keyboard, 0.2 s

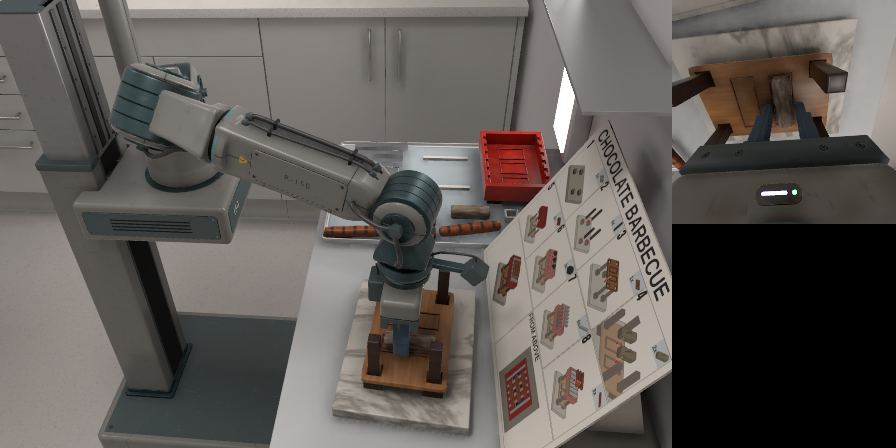R 57 689 591, -1 100 0, -20 0 -98, 31. Base. Camera 1637, -3 63 77, 100 5 0

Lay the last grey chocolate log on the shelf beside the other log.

> d5 r15 w17 q1
